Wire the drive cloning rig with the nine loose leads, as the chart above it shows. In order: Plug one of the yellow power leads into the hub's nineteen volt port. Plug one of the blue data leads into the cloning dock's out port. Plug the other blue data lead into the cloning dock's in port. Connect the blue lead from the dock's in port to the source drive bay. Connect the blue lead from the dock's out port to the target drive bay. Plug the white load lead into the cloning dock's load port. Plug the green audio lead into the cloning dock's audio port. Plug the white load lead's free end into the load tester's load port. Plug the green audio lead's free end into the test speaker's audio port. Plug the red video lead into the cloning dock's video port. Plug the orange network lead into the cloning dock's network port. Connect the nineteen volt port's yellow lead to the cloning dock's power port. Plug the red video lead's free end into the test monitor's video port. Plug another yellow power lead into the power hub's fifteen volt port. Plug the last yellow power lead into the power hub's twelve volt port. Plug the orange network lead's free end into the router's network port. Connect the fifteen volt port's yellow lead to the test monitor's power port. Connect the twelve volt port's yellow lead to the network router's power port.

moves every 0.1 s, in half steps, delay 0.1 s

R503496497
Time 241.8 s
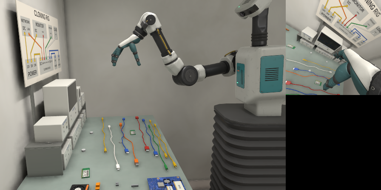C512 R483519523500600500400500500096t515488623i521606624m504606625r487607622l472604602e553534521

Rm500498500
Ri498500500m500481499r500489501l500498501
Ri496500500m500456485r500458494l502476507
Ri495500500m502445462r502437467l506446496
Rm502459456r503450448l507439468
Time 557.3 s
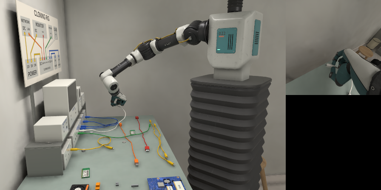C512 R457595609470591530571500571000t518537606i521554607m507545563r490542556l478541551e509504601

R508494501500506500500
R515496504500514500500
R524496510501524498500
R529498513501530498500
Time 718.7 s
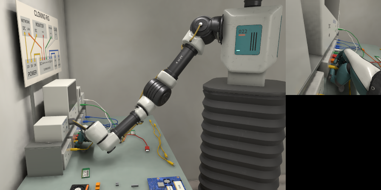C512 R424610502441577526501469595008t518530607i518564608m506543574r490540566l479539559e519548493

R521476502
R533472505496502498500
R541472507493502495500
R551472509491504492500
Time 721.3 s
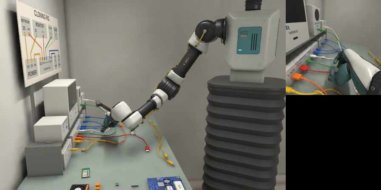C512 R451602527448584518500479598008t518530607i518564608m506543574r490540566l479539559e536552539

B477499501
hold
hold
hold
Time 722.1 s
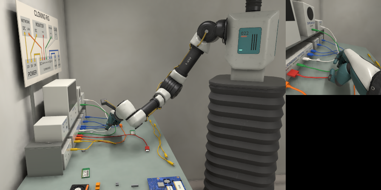C512 R454602532448584519500478598008t518530607i518564608m506543574r490540566l479539559e540553548

hold
hold
R513498490498490499500t499495500i499505500
R526496485497478501500t499494500i499506500
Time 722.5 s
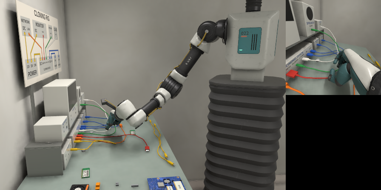C512 R454602532448584518500478598009t518530607i518564608m506543574r490540566l479539559e540553548

R543498477496464500500
R553498468494452499500
R563498460491442496500
R569498456491436496500
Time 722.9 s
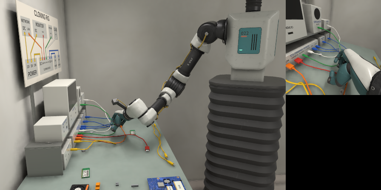C512 R462603527446584502475482595017t517524607i517570608m506543574r490540566l479539559e546553558

R570498454491434496500
R570498454491434496500
R569498451492434494500
R571498452492432492500
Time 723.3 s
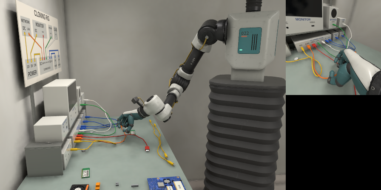C512 R476603517454585475436488576017t517524607i517570608m506543574r490540566l479539559e556550574

R571498452493432491500
R569498451495432491500
R569502451495432491500
R570508454495432491500
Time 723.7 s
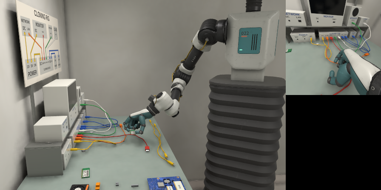C512 R491603507475586455409495541017t517524607i517570608m506543574r490540566l479539559e560543586

R567522461497440492500
R560536471498448495500
R549544482499460497500
R534538491501472498500
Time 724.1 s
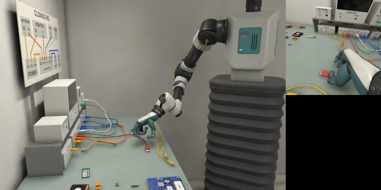C512 R504608501497586448400499504017t517524607i517570608m506543574r490540566l479539559e563539592

R519524497501486498500
hold
hold
R499498497
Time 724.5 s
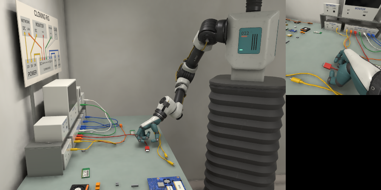C512 R508612501502586448400500495017t517524607i517570608m506543574r490540566l479539559e566541591

hold
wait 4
R500498496
hold
hold
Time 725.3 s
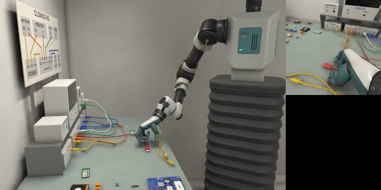C512 R507612500502586448400500495017t517524607i517570608m506543574r490540566l479539559e566541591

hold
R498504490
R497508481
R497512477
R501514478500502500500
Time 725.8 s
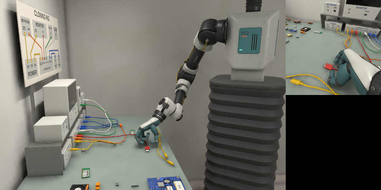C512 R507613498502586448400500495017t517524607i517570608m506543574r490540566l479539559e567543589

R501514483
R500514489
R501512494
R501512494
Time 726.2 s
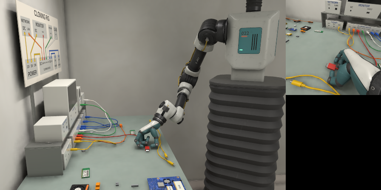C512 R507617496502586448400500496017t517524607i517570608m506543574r490540566l479539559e570547585

R502508494
hold
hold
Rt501505500i501495500
hold
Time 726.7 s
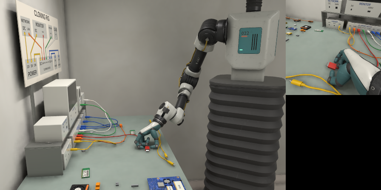C512 R507618496502586448400500496017t517525606i517570608m506543574r490540566l479539559e571548584

Ri501495500
Ri500495500
Ri500495500
Ri500495500
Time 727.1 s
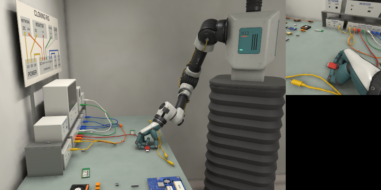C512 R507618495502586448400500496010t518529606i518565608m506543574r490540566l479539559e571548584

Rt500503500i501495500
Rt499500500i500499500
Rt500503499i500497498m500501499r500500499l500500499
Rt500506497i501494496m500500497r500500497l501500498
Rt501508497i502491496l501501497
Rm500500497r500500497
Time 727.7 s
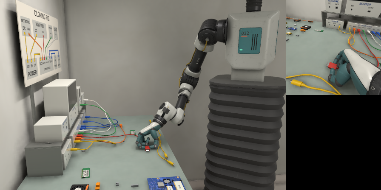C512 R507618495502586448400500496007t518531606i518562607m506543572r490540564l479539558e571548584

Rt500509497i501490496m500500497r500500497l501500497
Rm501500497l500500498
Rm501500497r499500497l500500498
Rm500500497r499500497l500500498
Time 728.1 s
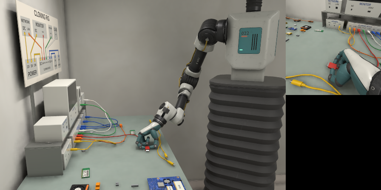C512 R507618495502585448400500496007t518531606i518562608m506543568r491540561l479539555e571548584

R500494500t501514493i503486492m500500497l500501498
R498484499t502519490i504482489m500500497r500501498l500501498
R494474499500504500500t502517491i504483490r500501498
R488466502500510500500t501513494i502486493m500501498r500501498l500501498
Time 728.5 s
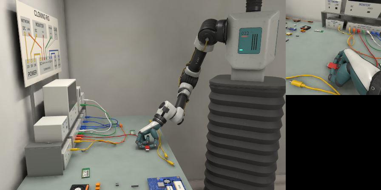C512 R507616496502586448400500496006t518531606i518562608m507543565r490541558l478540552e570548585

R475462507502520501500t500509496i502490496m500501498r500501498
R460454511502532501500l500501499
R444446513500542500500i502490495m500501499r500502499
R436438516500550500500t500511494i502488493
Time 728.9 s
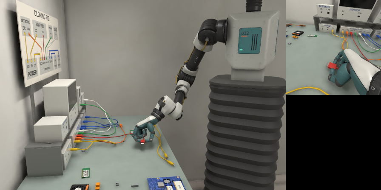C512 R500609498494586449401500512007t518531607i518562608m507544563r490542556l478542551e566545586

R429432518500554500500t501513493i503486492
R429428518502556501500t501515492i503484491
R427426519502554501500t501517491i503483490
R429424519502554501500t502519490i500481488
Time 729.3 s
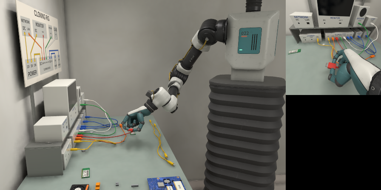C512 R486596502477586454411500546007t518531606i524561609m507545562r490543555l478542551e555542585

R426434525502556501500t502520489i498481487
R424448530502556501500t504520489
R419468537502556501500
R416486544502556501500
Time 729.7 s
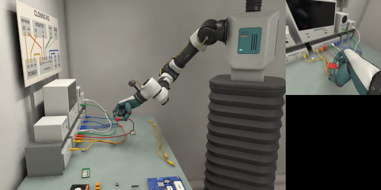C512 R471585508462586466433500574007t517531607i519562609m507545562r490543555l478542551e540538579

R416500549504556502500
R416504553504556502500
R418504550504552502500
R419502541502546501500
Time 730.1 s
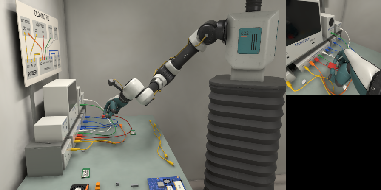C512 R454585518452586483465499594007t518531607i519561609m507545562r490543555l478542551e533539569

R426498531502536501500
R433494519502524501500
R442488508502514501500
R444486500
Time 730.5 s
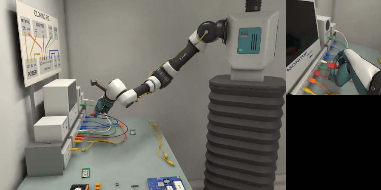C512 R439585524449586495486498599007t518531607i519561609m507545562r490543555l478542551e528541556

R450484496
R455486494500502500500
R469488496
Rt503516491i502484490
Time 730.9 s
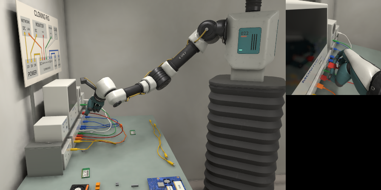C512 R429583524450586496489498599007t518531607i519561609m507545562r490543555l478542551e524540546

R498494499t502513493i501486492
Rt502509495i501490494
hold
hold
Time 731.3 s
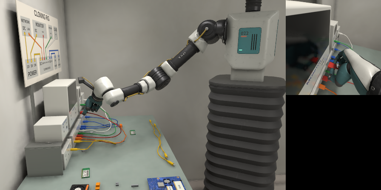C512 R428583523449586496489498599007t519531607i518561608m507545562r490543555l478542551e523540543

hold
hold
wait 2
R506494502
hold
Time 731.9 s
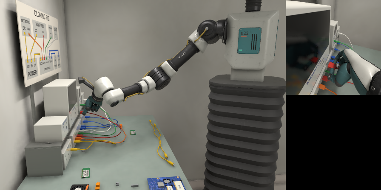C512 R428583523449586496489498599007t519531607i518561608m507545562r490543555l478542551e523540543

hold
R502496501
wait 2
R501496498500498500500
R497494497501496503500
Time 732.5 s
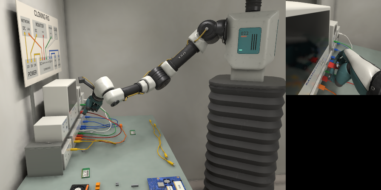C512 R428582524449586496489498599007t519531607i518561608m507545562r490543555l478542551e523540544

R495494496501494503500
R493494495499494502500
R493494495499494502500t499509496
R493494497
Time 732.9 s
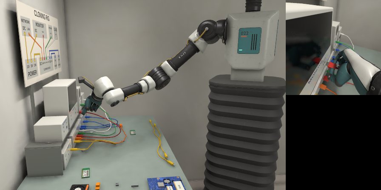C512 R427582523449586494485497599007t519531607i518561608m507545562r490543555l478542551e523540544

R493494497
R494496498500498500500
R496498498
R499500502
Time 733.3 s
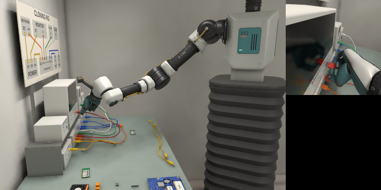C512 R425582522448585494483497599007t519531607i518561608m507545562r490543555l478542551e523539543

R501500503
R501502503
R502500501
R501494498
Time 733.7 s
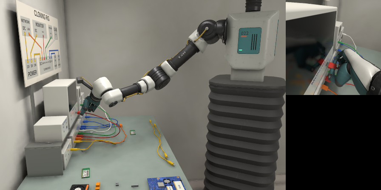C512 R424583523448585493483497599007t518531607i518561608m507545562r490543555l478542551e523539543

R499492497
R497492497
Rt501510495i502489494
Rt501512494i502487493
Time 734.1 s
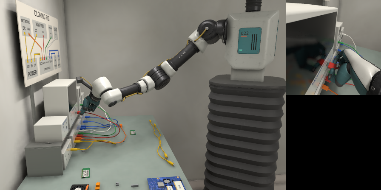C512 R424582522448585493483497599007t518531607i518562608m507545562r490543555l478542551e523539542

R498496499t502514493i503485492
Rt502516491i503484490
Rt502518491i502482489
Rt502519490i499480486
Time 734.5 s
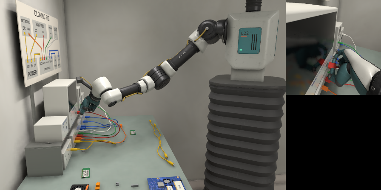C512 R424582523448585494483497599006t518532606i522562609m507545562r490543555l478542551e523539542

hold
Rt504519489i503480487
R499496497
R496496498
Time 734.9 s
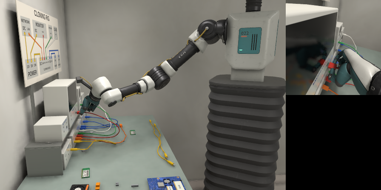C512 R424582522448585493483497599007t518532607i519562609m507545562r490543555l478542551e523539542

hold
hold
hold
hold
Rt502520489i504480486
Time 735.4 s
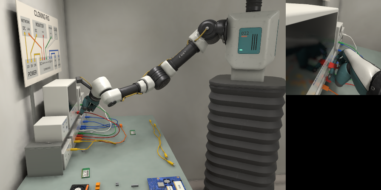C512 R423582522448585493483497599007t518532606i518562608m507545562r490543555l478542551e522539541

R499496497501502503500t503524486i505476483
R497496497500504504500
R497496497500506504500t503524485
R496494498498508504500
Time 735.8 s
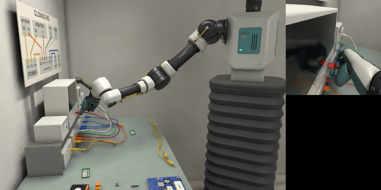C512 R423582522447585495485497599007t518532606i518562608m507545562r490543555l478542551e523539540

R494494498
R493494497499504502500
R490494498
R486494496
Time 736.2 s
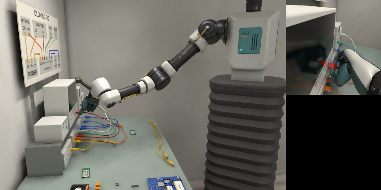C512 R423582522446584496489497599006t518532606i518562608m507545562r490543555l478542551e522539538

R486494496
R485494496
R483494495
R483494495t505524486i506475481
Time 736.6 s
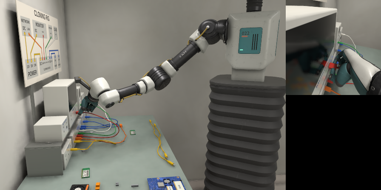C512 R422582522446584496489497599006t517532606i518562609m507545562r490543555l478542551e522539536

R487494494t504524485i506475482
hold
hold
hold
R495494496
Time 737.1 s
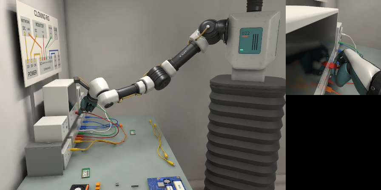C512 R421582522446584496489497599006t516532606i518562609m507545562r490543555l478542551e522539535

R502496496t503519490i504480488
R503496497t501507497i501492497
Rt500499500i500501500
Rt499497500i499503500
